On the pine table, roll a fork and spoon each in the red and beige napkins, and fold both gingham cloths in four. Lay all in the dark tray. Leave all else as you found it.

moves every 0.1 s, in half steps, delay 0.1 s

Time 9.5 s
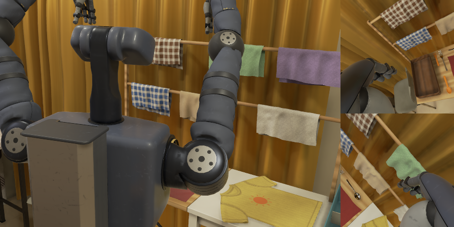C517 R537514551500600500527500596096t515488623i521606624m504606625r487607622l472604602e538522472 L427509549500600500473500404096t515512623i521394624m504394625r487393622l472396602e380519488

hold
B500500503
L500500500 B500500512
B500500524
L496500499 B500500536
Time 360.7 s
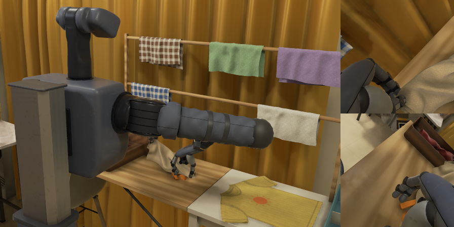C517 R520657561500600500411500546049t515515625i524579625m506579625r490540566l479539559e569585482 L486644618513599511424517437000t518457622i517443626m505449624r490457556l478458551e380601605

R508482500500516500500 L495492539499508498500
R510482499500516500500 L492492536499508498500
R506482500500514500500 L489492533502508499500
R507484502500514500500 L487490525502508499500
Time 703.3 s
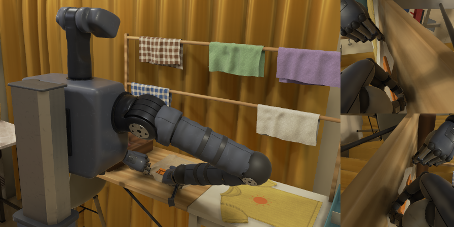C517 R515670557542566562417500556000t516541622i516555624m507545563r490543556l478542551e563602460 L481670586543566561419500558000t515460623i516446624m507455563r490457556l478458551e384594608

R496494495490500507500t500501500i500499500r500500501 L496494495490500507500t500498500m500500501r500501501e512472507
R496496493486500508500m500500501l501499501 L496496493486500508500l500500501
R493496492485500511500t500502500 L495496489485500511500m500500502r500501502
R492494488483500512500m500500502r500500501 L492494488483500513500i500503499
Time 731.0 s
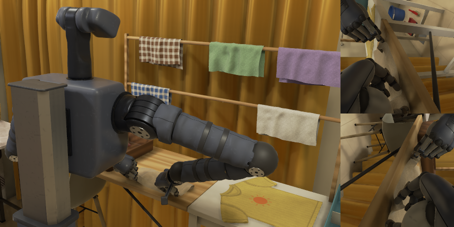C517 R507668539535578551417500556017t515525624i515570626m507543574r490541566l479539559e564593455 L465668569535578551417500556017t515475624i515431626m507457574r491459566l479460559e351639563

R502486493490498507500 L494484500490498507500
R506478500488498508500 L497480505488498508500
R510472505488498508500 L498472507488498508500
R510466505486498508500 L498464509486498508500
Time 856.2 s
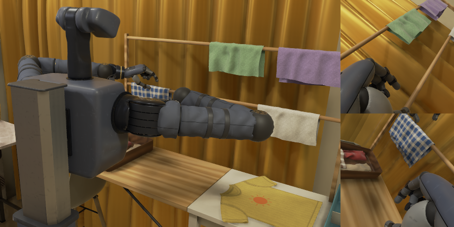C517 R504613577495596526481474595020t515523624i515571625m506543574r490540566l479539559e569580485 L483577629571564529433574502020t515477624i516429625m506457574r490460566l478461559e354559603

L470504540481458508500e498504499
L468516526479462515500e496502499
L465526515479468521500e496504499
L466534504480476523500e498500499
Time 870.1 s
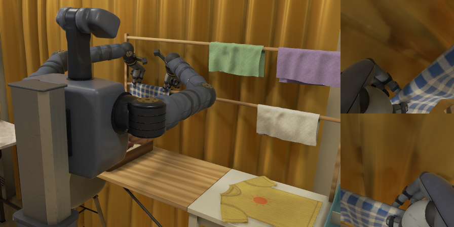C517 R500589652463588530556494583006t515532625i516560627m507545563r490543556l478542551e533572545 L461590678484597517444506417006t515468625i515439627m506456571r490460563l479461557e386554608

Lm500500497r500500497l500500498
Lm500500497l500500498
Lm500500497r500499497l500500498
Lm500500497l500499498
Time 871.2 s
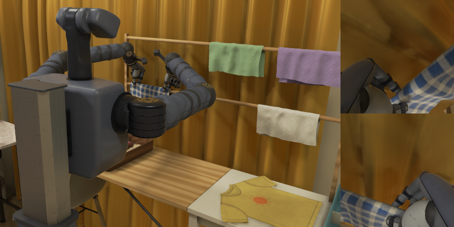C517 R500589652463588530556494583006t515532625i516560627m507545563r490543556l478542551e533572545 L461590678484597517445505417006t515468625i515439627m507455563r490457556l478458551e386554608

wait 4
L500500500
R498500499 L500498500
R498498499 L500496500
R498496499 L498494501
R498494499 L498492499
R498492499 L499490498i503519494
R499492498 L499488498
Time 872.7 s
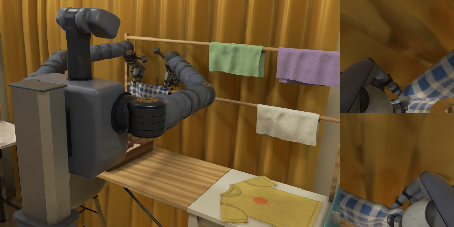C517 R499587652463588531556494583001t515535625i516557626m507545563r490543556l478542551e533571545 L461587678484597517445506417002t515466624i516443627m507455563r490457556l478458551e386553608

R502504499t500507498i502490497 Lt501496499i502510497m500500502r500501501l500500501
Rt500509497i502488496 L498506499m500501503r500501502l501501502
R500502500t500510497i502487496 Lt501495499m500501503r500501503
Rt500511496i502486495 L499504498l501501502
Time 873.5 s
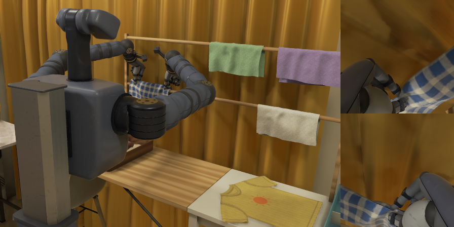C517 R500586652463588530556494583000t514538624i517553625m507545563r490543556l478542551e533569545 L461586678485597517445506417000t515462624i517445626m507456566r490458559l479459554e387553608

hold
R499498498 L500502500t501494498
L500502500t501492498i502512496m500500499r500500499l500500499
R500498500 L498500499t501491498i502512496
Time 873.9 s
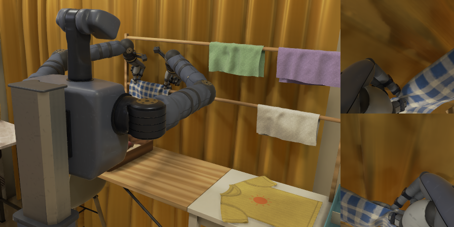C517 R500586652463588530556495583000t514538624i517553625m507545563r490543556l478542551e533569545 L461586678484597517445506417000t515462624i516447626m507456567r490458559l479459554e387553608

R501496502 Lt501490497i502513495m500499498r500499498l500499498
L500500500i502514495m500499498r500499498
R500496500 L500498500t501489496m500499498
R499494498 L500496500m500500498l500500499
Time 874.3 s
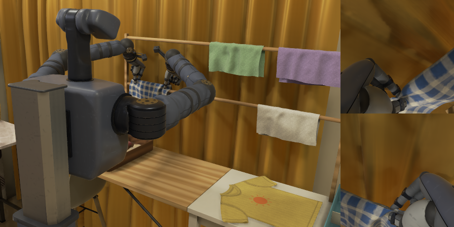C517 R500585652463588530556495583000t514538624i517553625m507545563r490543556l478542551e533569545 L461585678484597517445505417000t515462624i516447626m507455565r490457557l478459552e387552608

R499492498 L500494500r500500499
R500492500 L500492500
R500494500
R500496500 L499496498
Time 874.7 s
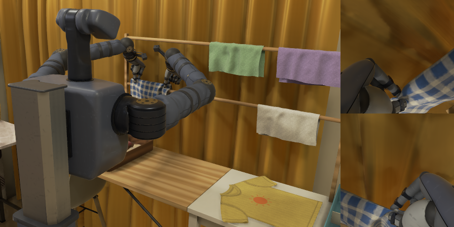C517 R500584652463588530556495583000t514538624i517553625m507545563r490543556l478542551e533568545 L460584678484597517445505417000t515462624i516448626m507455563r490457556l478459551e387552608

hold
L500498500
hold
hold
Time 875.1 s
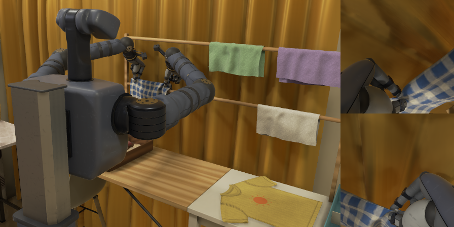C517 R500584652463588530556495583000t514538624i517553625m507545563r490543556l478542551e533568545 L460584678484597517445505417000t515462624i516448626m507455563r490457556l478459551e387552608

hold
hold
hold
hold
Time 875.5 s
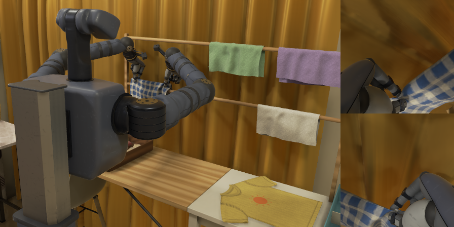C517 R500584652463588530556495583000t514538624i517553625m507545563r490543556l478542551e533568545 L460584678484597517445505417000t515462624i516448626m507455563r490457556l478459551e387552608

hold
hold
R499496498t502514495i502485494 L499496498t501486495i503517493
R499494496t502515495i502484494 L499494496t501485495
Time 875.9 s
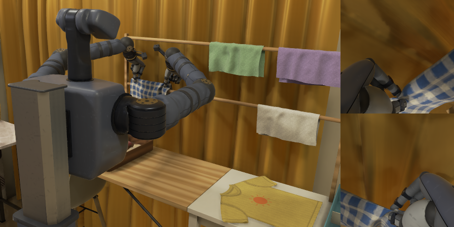C517 R500584652463588530556495583000t514538624i517553625m507545563r490543556l478542551e533568545 L460584678484597517445505417000t515462624i516448626m507455563r490457556l478459551e387552608

R498490494501500498500 L498490494502500499500
R496486495503500497500 L496486495503500497500i500517493
R496484495t503516494i503484493 L496484495503500497500
R496484493504500499500t503517494 L496484493504500499500t500484494
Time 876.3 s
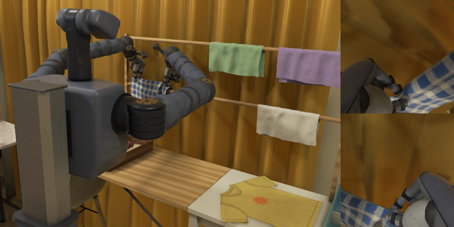C517 R499582651465588531556493583000t514538624i516552626m507545563r490543556l478542551e533567545 L460582677485597518445507417000t517462624i521448626m507455563r490457556l478459551e386551607

R496484493 L496484493504500499500
R498486494503500497500 L496486495
R499488496 L499488496501500498500
R499492496 L499492496
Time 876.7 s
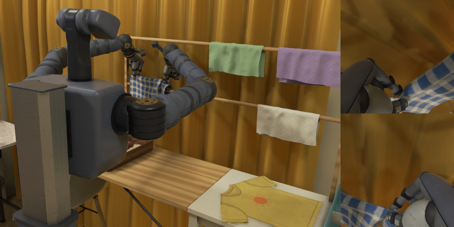C517 R499578650466588533556490583000t515538624i518552626m507545563r490543556l478542551e534566544 L459579676486597520445509417000t517463624i521449626m507455563r490457556l478459551e384550607

R498496499
hold
hold
hold
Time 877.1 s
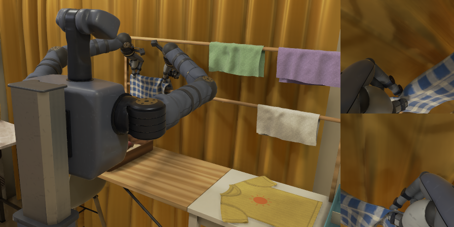C517 R498577650466588534556490583000t515538624i518552626m507545563r490543556l478542551e534566544 L459578676487597521445510417000t517463624i521449626m507455563r490457556l478459551e383550607

hold
hold
hold
hold
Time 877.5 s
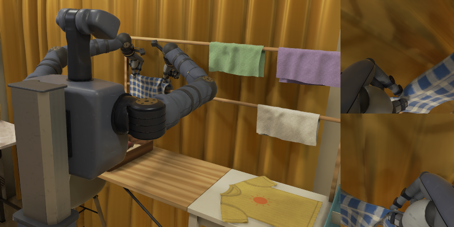C517 R498577650466588534555490583000t515538624i518552626m507545563r490543556l478542551e534566544 L459578676487597521445510417000t517463624i521449626m507455563r490457556l478459551e383550607

hold
R499496496502500499500t502516494 L499496498502500499500
R498494492t502515495i501485494 L496492495t500485495i499516493
R495488489503500497500 L493488490504500499500
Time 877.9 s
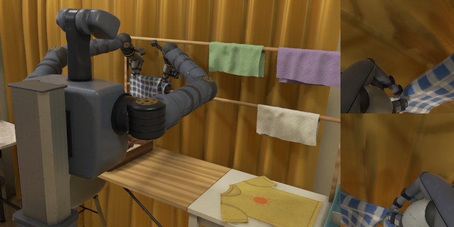C517 R498577649466588534555489583000t515538624i518552626m507545563r490543556l478542551e534566544 L459577676487597521445511417000t517463624i521449626m507455563r490457556l478459551e383550607

R492484488505500496500t502514495 L492484486505500496500t500486495i500515494
R489484485505500496500i502486494 L488484483505500496500
R490484482503500497500 L488484481503500497500
R490488480504500499500 L490486482503500497500
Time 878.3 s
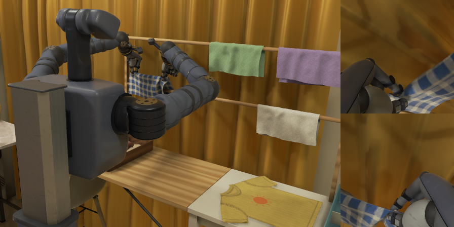C517 R496574647469587537555485582000t514538624i516552626m507545563r490543556l478542551e536565542 L457574672489596525445515418000t517462624i523449626m507455563r490457556l478459551e379549606

R490492480504500499500 L488490483503500497500i496514494
R490496482 L488496483
R489496485501500498500 L488498483502500499500
R487498483 L490498482501500498500t502487496e479494494
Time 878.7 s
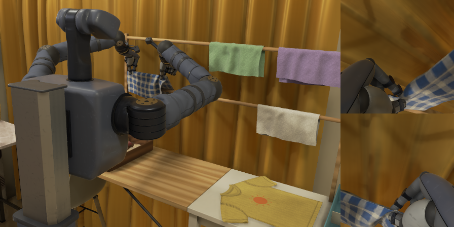C517 R494572642470587539555482582000t514538624i516552626m507545563r490543556l478542551e538564541 L455572669491596527445518418000t514462624i519448626m507455563r490457556l478459551e374549605

R488498481501500498500e507492494 L488498481501500498500
R489498478 L487498479
R489498478501500498500 L487498479499500498500
R487498479501500496500 L489498478499500496500
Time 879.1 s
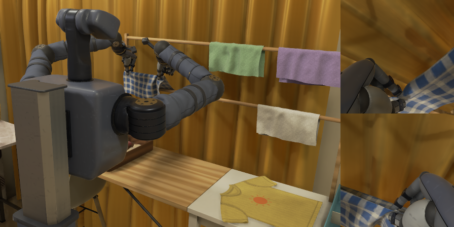C517 R492572638471587540555480581000t514538624i516552625m507545563r490543556l478542551e539564539 L452572664493596528446520418000t513462624i518448626m507455563r490457556l478459551e369548604

R487498479 L487500479
R488498481499500498500 L488500481499502498500
R489500478497500497500 L490498480499502498500
R491502476497500497500 L491502476499500496500
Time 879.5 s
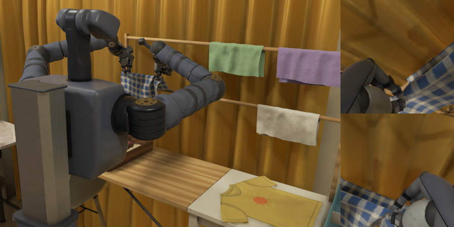C517 R489572634474588540555479581000t514538624i516552625m507545563r490543556l478542551e540563538 L450572660495596528445520419000t513462624i518448626m507455563r490457556l478459551e364549603

R492508473497500497500 L492508473496500495500
R491514471497500497500 L491514471496502495500
R493518471496502495500 L493516471496502495500
R494518473496502495500e510498491 L494518473494502495500
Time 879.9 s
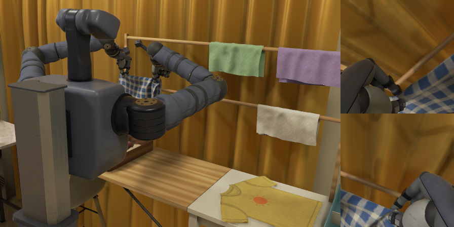C517 R487574628476589538554479581000t514538624i516552625m507545563r490543556l478542551e542563537 L448574654499597526446521419000t513462624i518448626m507455563r490457556l478459551e359550602

R496518474497500497500e510498491 L494518475494502495500
R498512480497500497500 L498514480496500495500
R498510486 L500510485
hold
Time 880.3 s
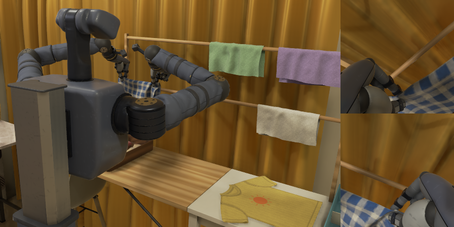C517 R486577623479591537554479581000t514538624i516552626m507545563r490543556l478542551e544563536 L447578648503597523446521419000t513462624i518448626m507455563r490457556l478459551e355552601

hold
R500500500 L500500500
hold
hold
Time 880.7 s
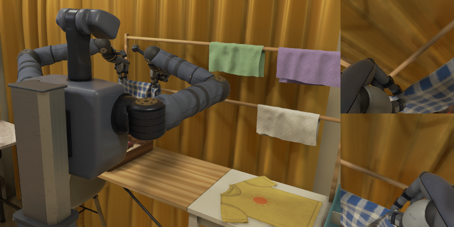C517 R486578622479591537554480581000t514538624i516552626m507545563r490543556l478542551e544563536 L447578648502597523446521418000t513462624i518448626m507455563r490457556l478459551e355553601

hold
hold
hold
hold
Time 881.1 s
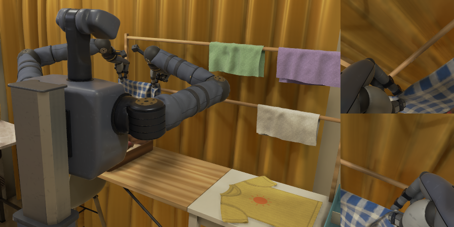C517 R486578622479591537554480582000t514538624i516552626m507545563r490543556l478542551e544563535 L447578648502597523446521418000t513462624i518448626m507455563r490457556l478459551e355553601

hold
hold
hold
hold
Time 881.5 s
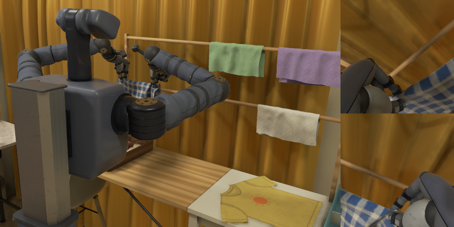C517 R486578622479591537554480582000t514538624i516552626m507545563r490543556l478542551e544563535 L447578648502597523446521418000t513462624i518448626m507455563r490457556l478459551e355553601

hold
hold
hold
hold
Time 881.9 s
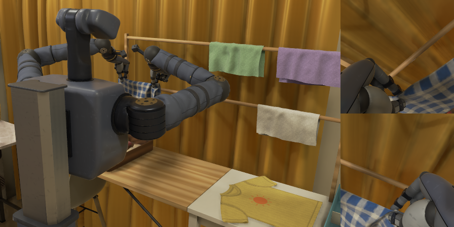C517 R486578622479591537554480582000t514538624i516552626m507545563r490543556l478542551e544563535 L447578648502597523446521418000t513462624i518448626m507455563r490457556l478459551e355553601

hold
hold
hold
hold
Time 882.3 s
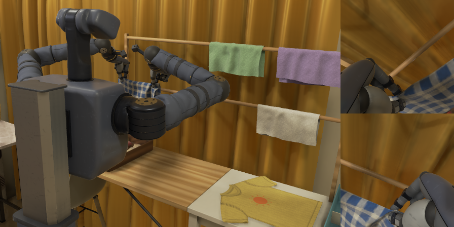C517 R486578622479591537554480582000t514538624i516552626m507545563r490543556l478542551e544563536 L447578648502597523446521418000t513462624i518448626m507455563r490457556l478459551e355553601

hold
R506504498 L504504499499502498500
R511510497499502498500 L510512497
R519520492 L519520492497500497500
R526528490497500497500 L526528490494500495500
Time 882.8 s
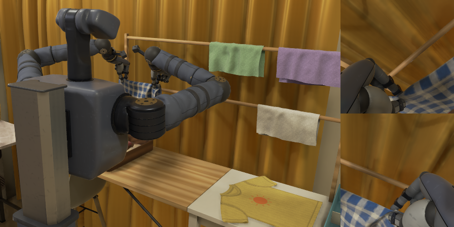C517 R487579622480591537555479581000t514538624i516552626m507545563r490543556l478542551e544564535 L448579648504597523445521419000t513462624i518448626m507455563r490457556l478459551e355553601

R536536487495500497500 L534536490494502495500e517504507
R540540486495502497500 L538540488494502495500
R543544485495502497500 L542544485494502493500
R545548484494500495500 L543548485493502492500
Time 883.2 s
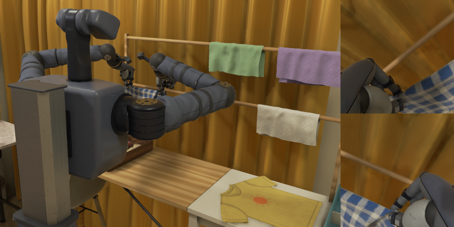C517 R495586619482592534555480581000t514538624i516552626m507545563r490543556l478542551e549568531 L455587645507598518445519418000t513462624i518448626m507455563r490457556l478459551e359555603

R545548484494500495500e528520467 L543548485493502492500
R545548484495502497500e527516465 L542546485494502493500
R543544485497502497500 L542544485494502493500
R540542486497500497500 L538544487494500493500
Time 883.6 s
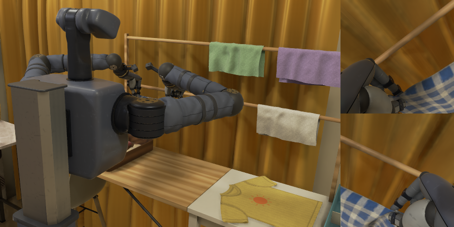C517 R505597616485594531555482582000t514538624i516552626m507545563r490543556l478542551e555573524 L465597642513598513445518418000t513462624i518448626m507455563r490457556l478459551e365559606

R538538487495500497500 L536540489494500493500
R538538487 L534538490494502495500
R538536488497502497500 L536536489494502495500
R538538488495502497500 L536536489496502493500e527516506
